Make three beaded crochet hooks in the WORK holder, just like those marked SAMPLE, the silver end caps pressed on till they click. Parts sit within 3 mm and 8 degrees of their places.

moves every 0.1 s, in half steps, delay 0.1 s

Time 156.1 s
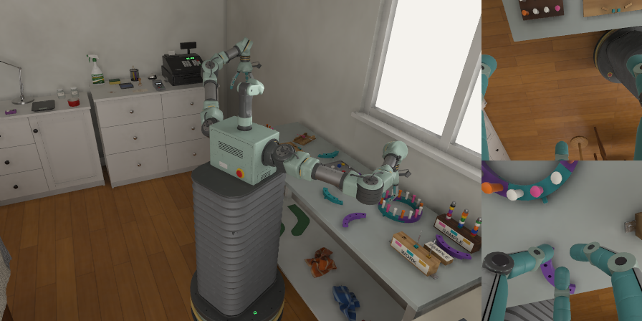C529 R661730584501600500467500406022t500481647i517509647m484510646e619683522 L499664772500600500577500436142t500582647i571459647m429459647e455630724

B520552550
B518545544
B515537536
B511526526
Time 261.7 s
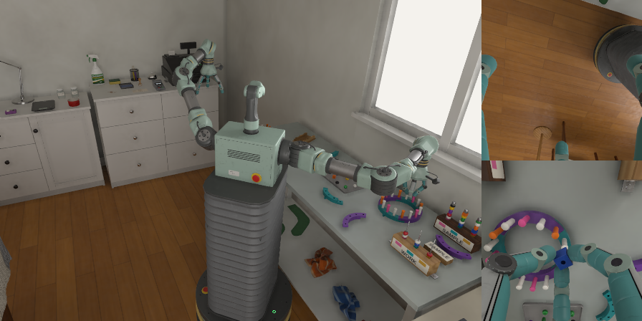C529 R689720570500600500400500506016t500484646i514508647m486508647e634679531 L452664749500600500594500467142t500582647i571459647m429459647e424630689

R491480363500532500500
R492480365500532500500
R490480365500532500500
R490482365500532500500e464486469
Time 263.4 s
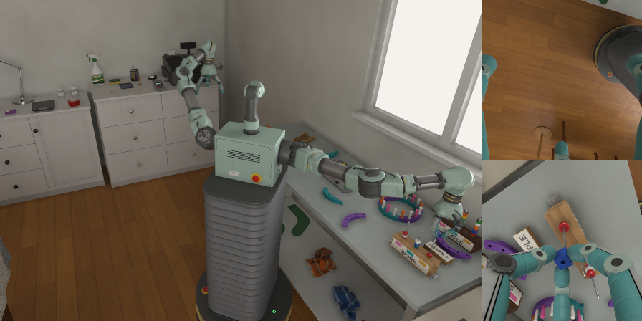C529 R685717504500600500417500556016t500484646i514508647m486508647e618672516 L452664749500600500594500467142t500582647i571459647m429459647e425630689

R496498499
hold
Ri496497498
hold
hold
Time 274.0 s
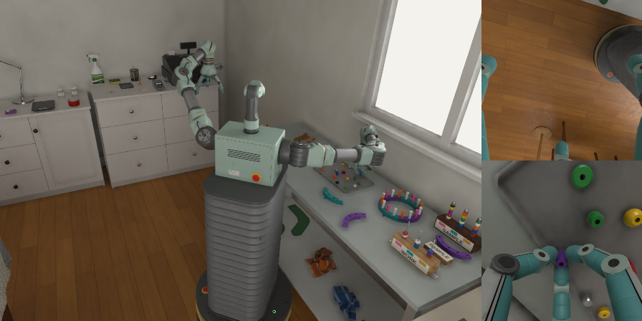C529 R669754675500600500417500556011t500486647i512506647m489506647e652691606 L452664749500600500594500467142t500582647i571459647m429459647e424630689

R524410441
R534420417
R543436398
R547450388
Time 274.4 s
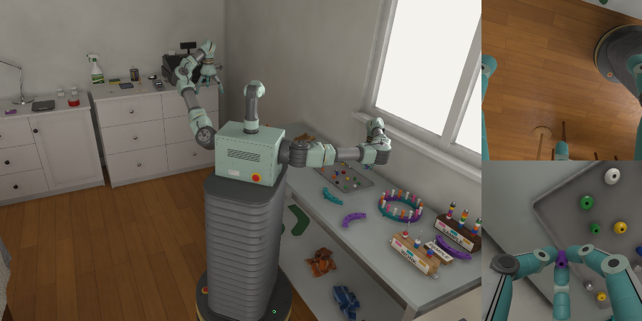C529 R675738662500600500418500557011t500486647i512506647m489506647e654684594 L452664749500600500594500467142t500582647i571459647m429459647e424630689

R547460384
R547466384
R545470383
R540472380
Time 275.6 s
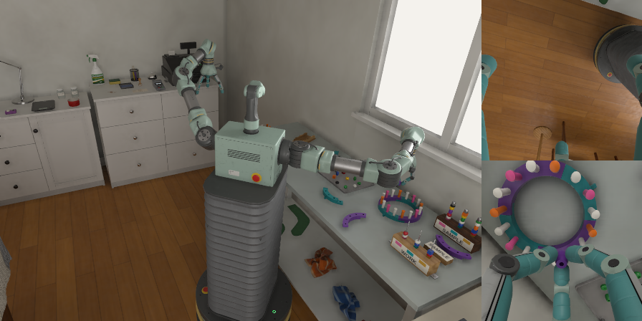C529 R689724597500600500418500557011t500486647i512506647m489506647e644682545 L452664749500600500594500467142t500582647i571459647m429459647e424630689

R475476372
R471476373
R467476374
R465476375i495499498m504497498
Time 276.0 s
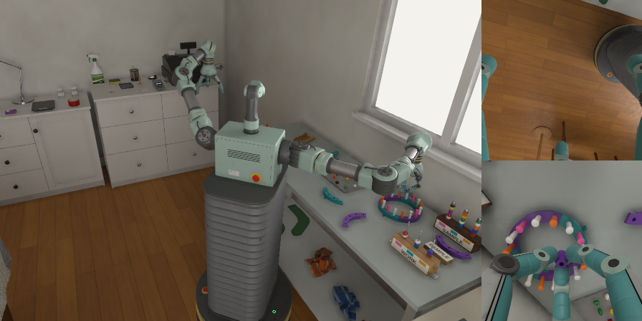C529 R685720578500600500418500557011t500486647i512506647m489506647e636680533 L452664749500600500594500467142t500582647i571459647m429459647e424630689

R462478376
R462478378
R462480376
R462482376
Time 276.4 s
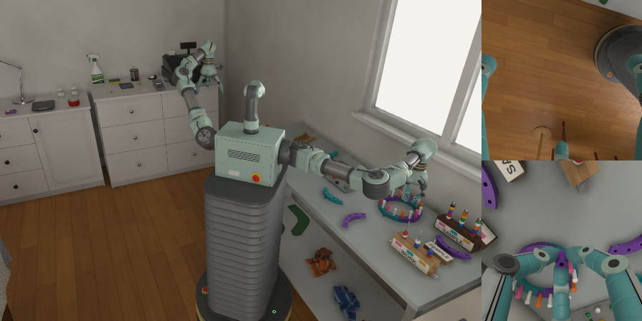C529 R679717556500600500418500557011t500486646i512507647m488506647e623676520 L452664749500600500594500467142t500582647i571459647m429459647e424630689

R463488382e432488453
R466496391498502501500
R474508418i496497498
R482514445
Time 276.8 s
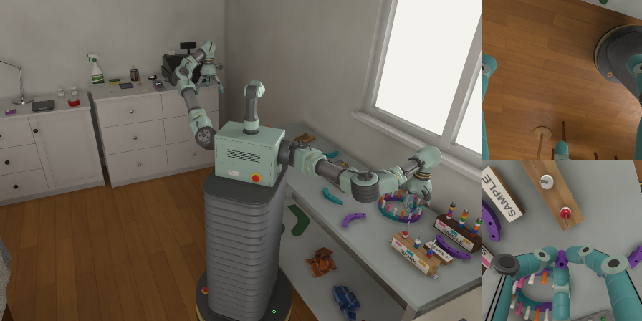C529 R673715536500600500418500558011t500486646i512507647m488506647e611673511 L452664749500600500594500467142t500582647i571459647m429459647e424630689

R490512474
R495504489500500500500
hold
hold
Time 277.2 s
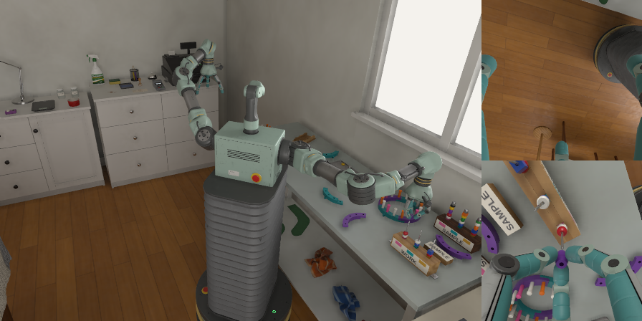C529 R671717531500600500418500558011t500486646i512506647m488506647e607674508 L452664749500600500594500467142t500582647i571459647m429459647e424630690

hold
R498506499
R498514499502498499500
R498520501
R499518502
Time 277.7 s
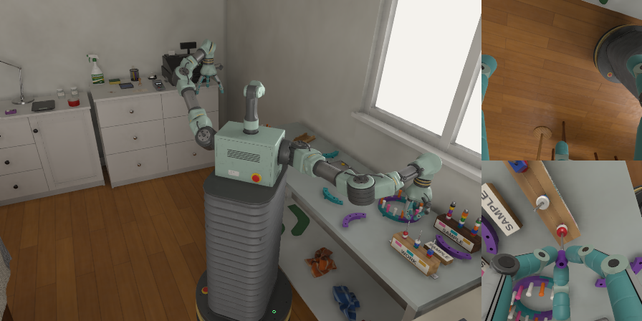C529 R671719531500600500418500557011t500486646i512506647m488506647e606675508 L452664749500600500594500467142t500582647i571459647m429459647e424630689

R499516502
R499514502
hold
R498504501
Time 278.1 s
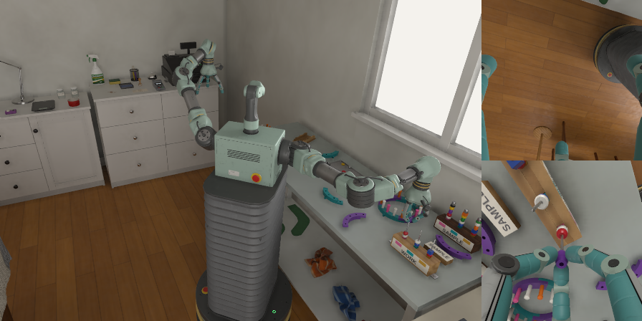C529 R671723531500600501418500557011t500486647i512506647m488506647e606677508 L452664749500600500594500467142t500582647i571459647m429459647e424630689

hold
hold
hold
R498510499
R498526499
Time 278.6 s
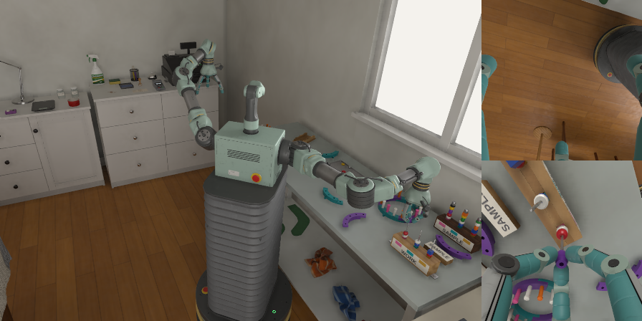C529 R671723531500600500418500557011t500486647i512506647m488506647e606678508 L452664749500600500594500467142t500582647i571459647m429459647e424630689

R498546499e501538498
R497556497e498548499
R499552496
R499538496t500504498i496498498m505499498
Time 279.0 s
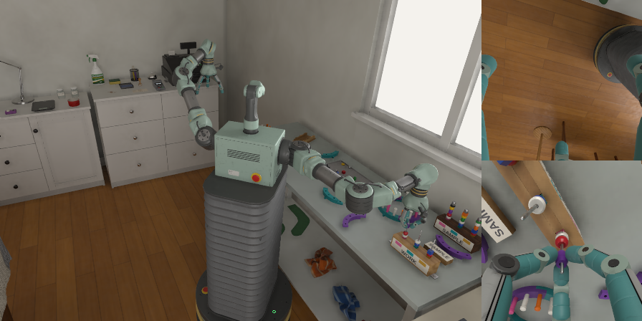C529 R671732531500600501418500557011t500486647i512506647m488506647e606685508 L452664749500600500594500467142t500582647i571459647m429459647e424630690

R498520499
hold
hold
hold
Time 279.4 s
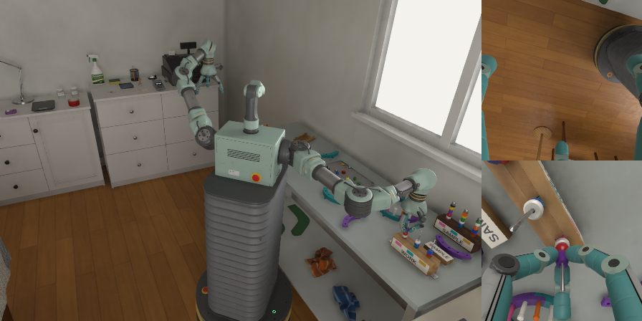C529 R671735531500600500418500557011t500487646i512507647m489507647e606687508 L452664749500600500594500467142t500582647i571459647m429459647e424630690

hold
Rt500501499i498499499m502498499
Rt500499500i499500500m501500500
Rt500499500i501501500m499501500
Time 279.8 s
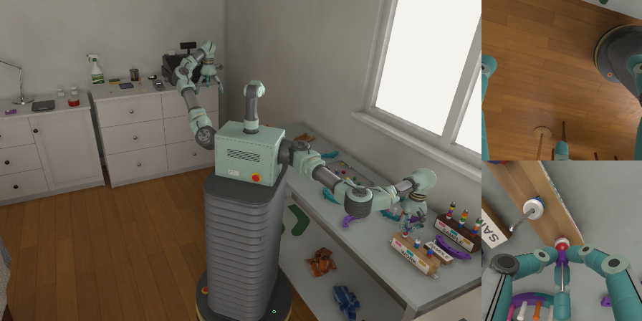C529 R671735531500600500418500557012t500486646i512507647m488507647e606687507 L452664749500600500594500467142t500582647i571459647m429459647e424630690

Rt500498500i503502500m498502500
Rt500496500i504502500m496502500
Rt500495500i504503500m495503500
Ri503502500m496502500
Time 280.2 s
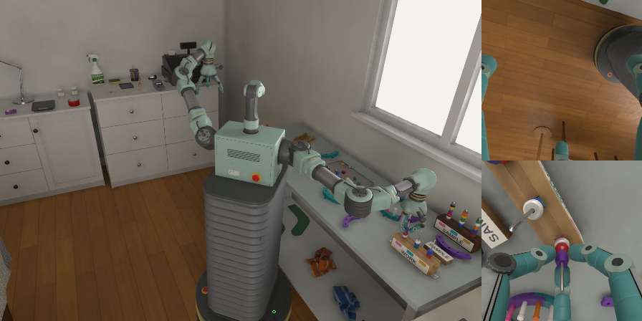C529 R671735531500600500418500557018t500483646i515509647m486509647e606687507 L452664749500600500594500467142t500582647i571459647m429459647e424630690

hold
R498488499
R498468499
R498440501
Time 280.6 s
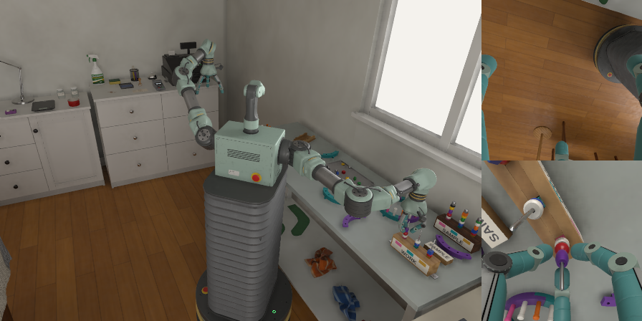C529 R671734531500600501418500557024t500480646i518510647m483511647e606686507 L452664749500600500594500467142t500582647i571459647m429459647e424630690

R499410504
R507406529500498500500
R516426570500494500500e544454529
R525460607500486500500e564482542
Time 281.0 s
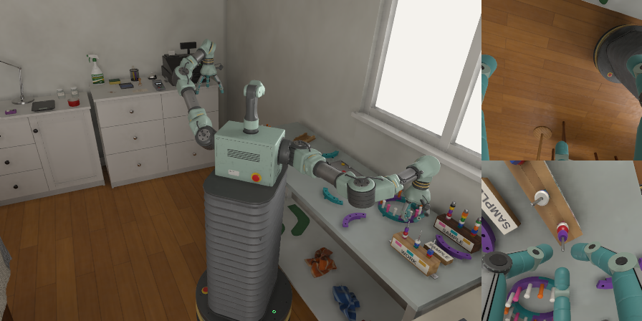C529 R672720534500600500418500557024t500480646i518510647m483511647e607677508 L452664749500600500594500467142t500582647i571459647m429459647e424630690

R530488625500478500500e578502552
R532504630500476500500e579508558
R530512631500476500500e579512562
R529514629500476500500e578516569
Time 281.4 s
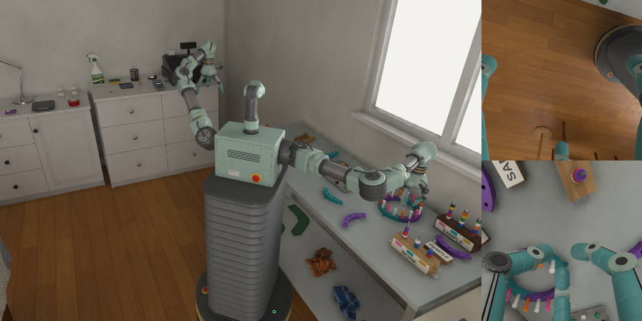C529 R678719559500600500410500544024t500480646i518510647m483511647e623676519 L453664749500600500594500467142t500582647i571459647m429459647e424630689

R527516629502478499500
R526518630502478499500
R522520631502478499500
R513518632500478500500
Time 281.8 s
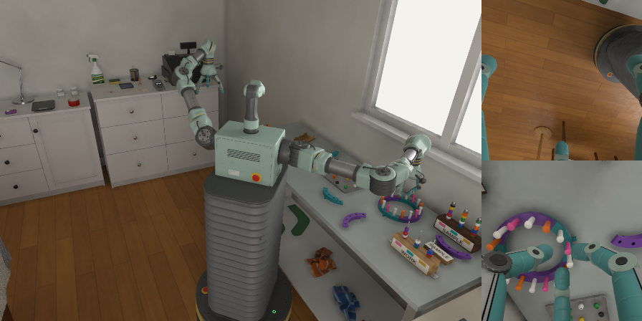C529 R683722579500600500406500533024t500480646i518510647m483511647e633678529 L452664749500600500594500467142t500582647i571459647m429459647e424630689

R508518633500476500500
R499520634499476498500e554514591
R491520632501476498500e550518592
R482522630502476499500
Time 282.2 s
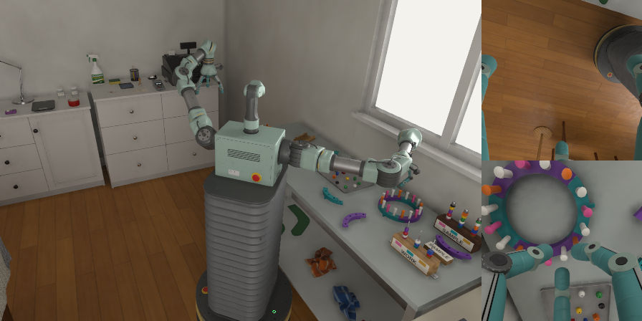C529 R685726603500600500402500519024t500480646i518510647m483511647e643679545 L452664749500600500594500467142t500582647i571459647m429459647e424630689

R473520629502474499500
R462522628500474500500
R451522625500474500500
R444524621502472499500
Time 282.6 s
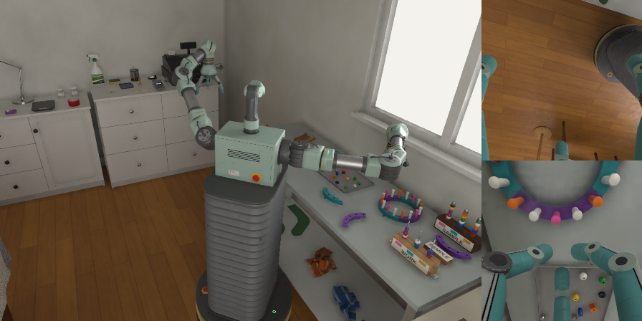C529 R680730626500600500400500504024t500480646i518510647m483511647e650681561 L452664749500600500594500467142t500582647i571459647m429459647e424630689

R436524617502472499500
R433528613502470499500
R433534613500466500500
R437544606500470500500
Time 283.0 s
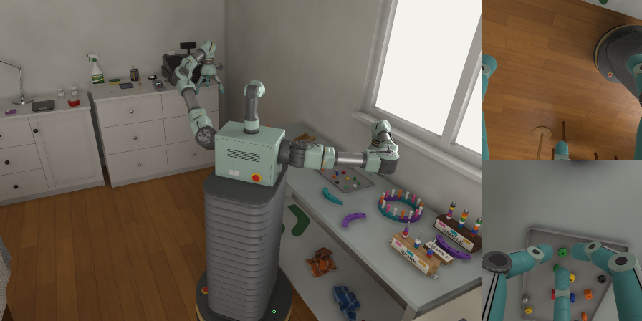C529 R668737650500600500401500483024t500480646i518510647m483511647e654684581 L452664749500600500594500467142t500582647i571459647m429459647e424630689

R443554596500478500500
R455556574
R471552544502496499500
R485538519
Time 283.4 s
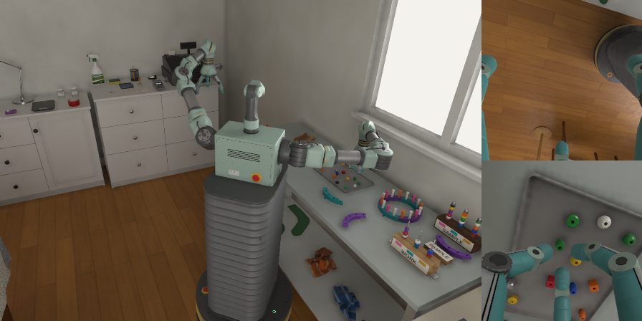C529 R660747664500600499403500474024t500480646i518510647m483511647e654689594 L452664749500600500594500467142t500582647i571459647m429459647e424630689

hold
hold
hold
hold
R500510500
